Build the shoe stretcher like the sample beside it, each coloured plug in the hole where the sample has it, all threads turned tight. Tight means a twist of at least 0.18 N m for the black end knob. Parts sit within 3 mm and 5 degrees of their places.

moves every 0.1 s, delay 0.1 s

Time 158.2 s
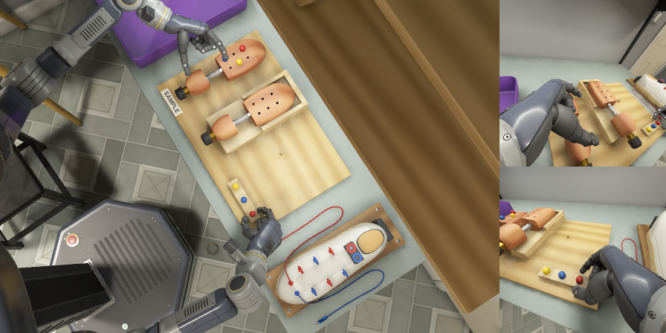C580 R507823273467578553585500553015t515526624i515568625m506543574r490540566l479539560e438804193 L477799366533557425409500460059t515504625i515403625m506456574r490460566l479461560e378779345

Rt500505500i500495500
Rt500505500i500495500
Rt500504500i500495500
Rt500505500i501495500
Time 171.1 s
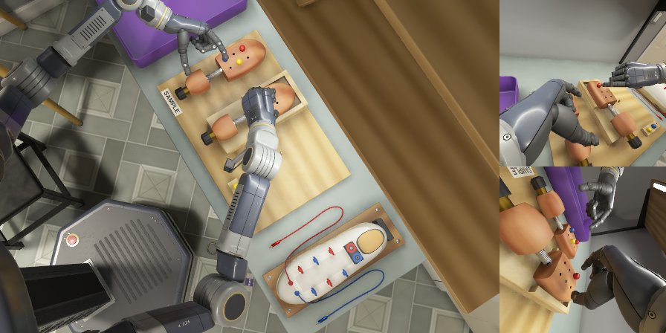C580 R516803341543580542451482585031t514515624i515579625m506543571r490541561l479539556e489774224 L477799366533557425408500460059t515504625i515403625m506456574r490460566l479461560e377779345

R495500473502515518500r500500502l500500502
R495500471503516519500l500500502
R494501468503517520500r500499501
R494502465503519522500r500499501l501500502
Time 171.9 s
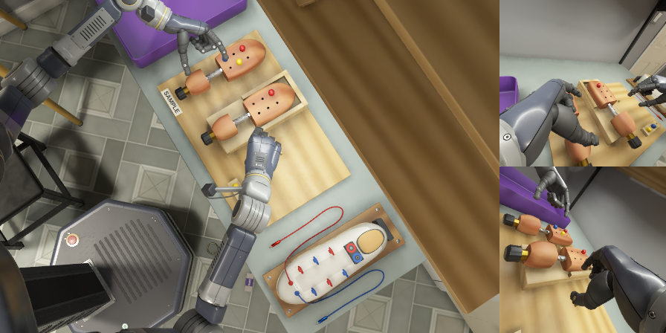C580 R510806313506593536520464591032t515514624i515579625m506543574r490540566l479539560e474793203 L477799366533557425408500460059t515504625i515403625m506456574r490460566l479461560e378779345

R492509453504525530500
R492511453504525530500
R492513457503524528500
R493514462503521526500
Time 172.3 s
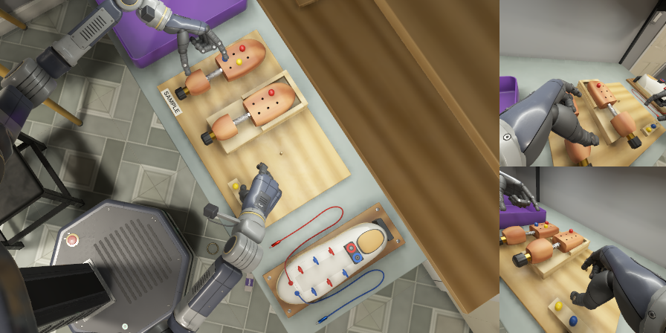C580 R506809293480587544565478572032t515514624i515579625m506543574r490540566l479539560e453802196 L477799366533557425408500460059t515504625i515403625m506456574r490460566l479461560e378779345

R494512472502515519500
R496508483501509512500
R499504492500504506500
hold
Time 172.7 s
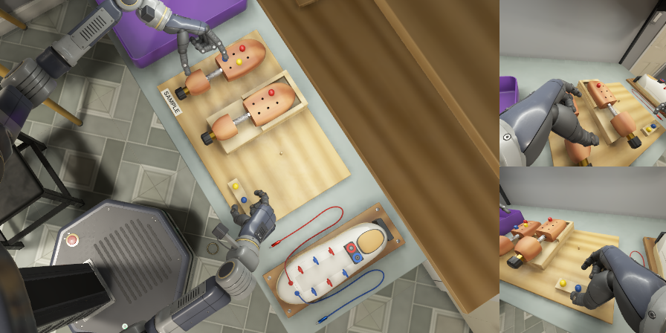C580 R503814281468578554585498553032t515514624i515579625m506543574r490540566l479539560e439804197 L477799366533557425408500460059t515504625i515403625m506456574r490460566l479461560e378779345

hold
hold
hold
hold
R499500500
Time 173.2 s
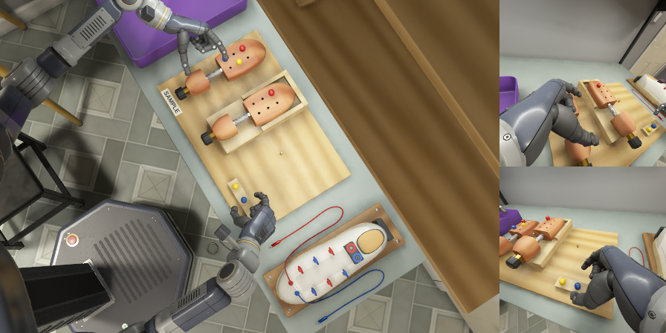C580 R503814280467577554585500552032t515514624i515579625m506543574r490540566l479539560e439804197 L477799366533557425409500460059t515504625i515403625m506456574r490460566l479461560e378779345

hold
hold
hold
R500502500t500505500i500495500
R499504500
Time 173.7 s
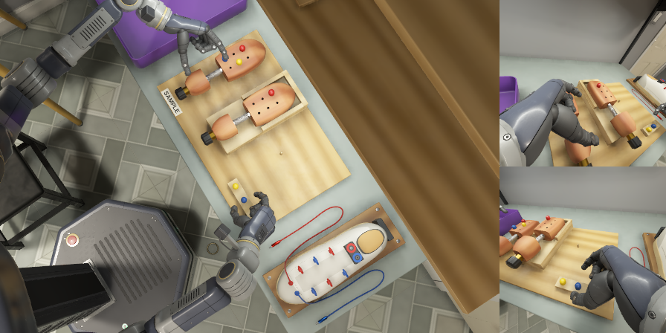C580 R503814281467578554585500552032t515514624i515579625m506543574r490540566l479539560e439804197 L477799366533557425409500460059t515504625i515403625m506456574r490460566l479461560e378779345

R498507500t500505500i500495500
R498510500500500499500t500504500i500495500
R498511501t500503500i500495500
R498512501t500503500i500495500
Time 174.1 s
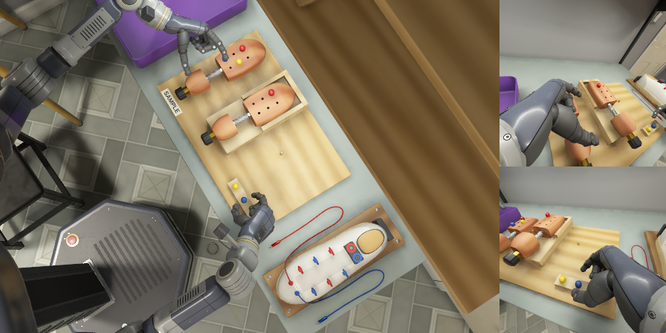C580 R503818281467578554585499552023t515520624i515573625m506543574r490540566l479539560e437805197 L477799366533557425409500460059t515504625i515403625m506456574r490460566l479461560e378779345

R499512501t500503500i500495500
R499510501t500503500i500495500
R498508501t500504500i500495500
R499504500i500495500
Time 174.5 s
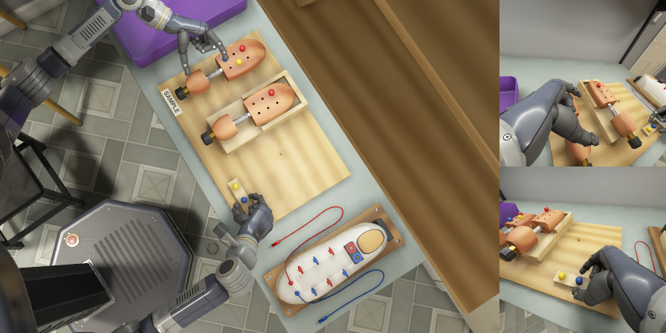C580 R502823282467578554585499553017t515523624i515567626m506543574r490540566l479539560e435805197 L477799366533557425409500460059t515504625i515403625m506456574r490460566l479461560e378779345

R499502499t500504500i500494500
Rt499504500i500494500
Rt499504500i500494500
Rt500504500i501494500
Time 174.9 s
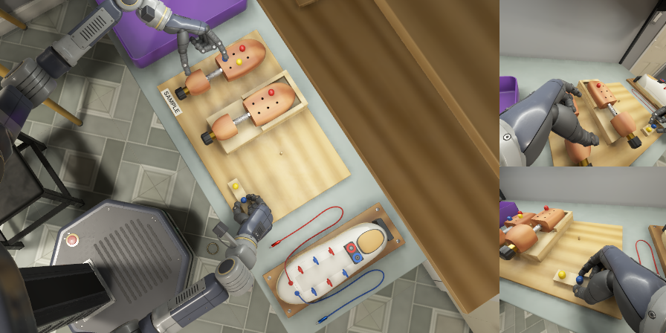C580 R502824282468578554585499552009t515528624i515561626m506543574r490540566l479539560e434805197 L477799366533557425409500460059t515504625i515403625m506456574r490460566l479461560e378779345

Rt500504500i500498499
Rt500504500i500499499
R499500499t501500500i500496499
Rt501508497i502486496m500500499r500500499l500500499
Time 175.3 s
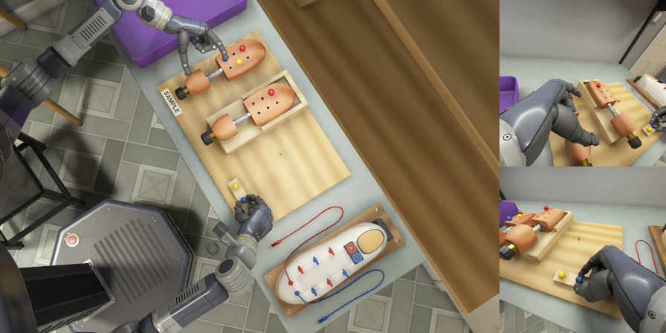C580 R502824282468578554585499552006t515531624i515560626m506544574r490540566l479539560e434805197 L477799366533557425409500460059t515504625i515403625m506456574r490460566l479461560e378779345

R500498499t501517494i504477492m500500497r500500497l500500497
R499496499t502523492i505472488
R499492499m500500497r500500497l501500497
R498490499t502521492m500500497r500500497l501501497
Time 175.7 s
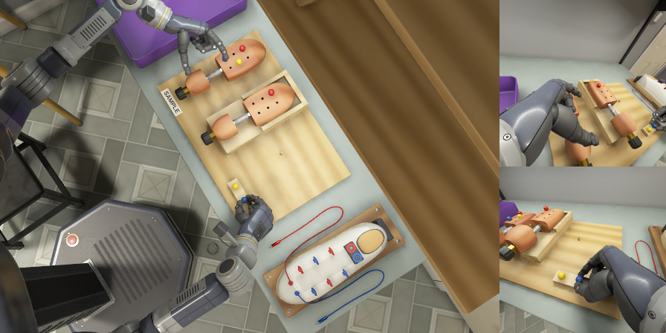C580 R502823282468578554585499552003t515533624i516558626m506544572r490540563l479539557e435805197 L478799366533557425409500460059t515504625i515403625m506456574r490460566l479461560e378779345

R499491499t502518493i504477490m500500497r500500497
R500493499t501512496i502485494m500500497r500500497l500500498
Rt501510497i502487495m500500497r500500497l500500498
Ri502488496m500500497l500500498
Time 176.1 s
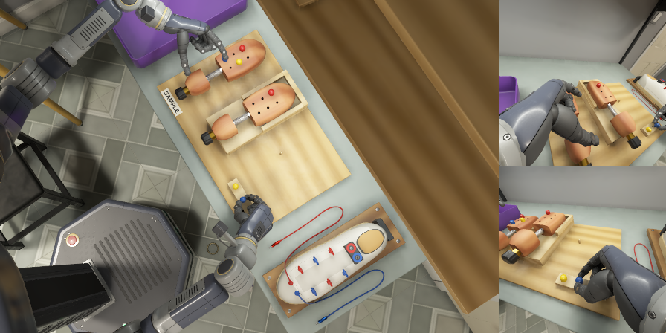C580 R502820282468578554585499553004t515531624i516557626m506544568r491540560l479540554e436805197 L477799366533557425409500460059t515504625i515403625m506456574r490460566l479461560e378779345

Rm500500497r500501498l500501498
Rm500500497l500501498
R500499499
R500496503m500501498r499501499l500501499
R500493508500501500500
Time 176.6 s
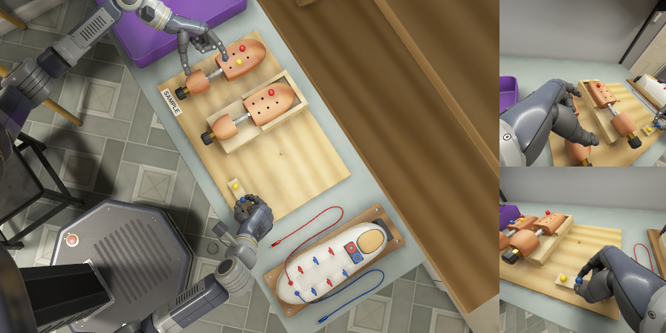C580 R502820282468578554585499552005t515531624i516557626m506544564r491541557l479541552e436805197 L477799366533557425409500460059t515504625i515403625m506456574r490460566l479461560e378779345

R501489515500502500500
R502485523500502501500r500501499
R503483530499503501500
R504483535499503501500e542491506
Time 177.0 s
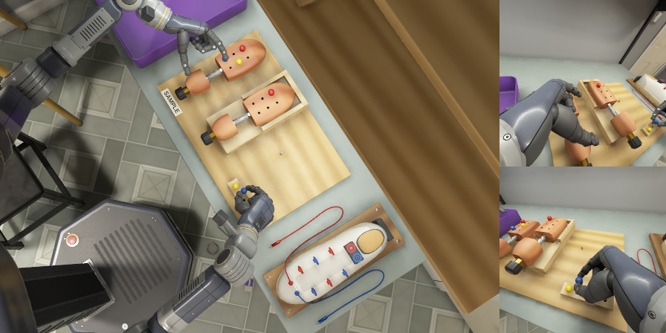C580 R503815289468578554586500551005t515531624i516557626m506545563r490542557l478542551e443804197 L477799366533557425409500460059t515504625i515403625m506456574r490460566l479461560e378779345

R504483540500504501500e544487511
R504484544500504501500t501513496i502487495r500501500e542485520
R504485547500504500500t502515496i503485494e538482528
R505486549500504500500t502517495i503482493
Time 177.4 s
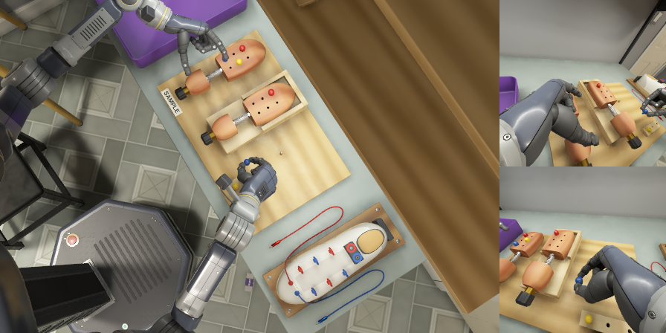C580 R505808307470578555589502546005t515531624i516557626m506545563r490542556l478542551e462799203 L477799366533557425409500460059t515504625i515403625m506456574r490460566l479461560e378779345

R505489550500505501500t502520494i503480492
R505492549500505501500t503522492i504478490
R505497544500504501500t503524491i505476489
R504502536500504501500
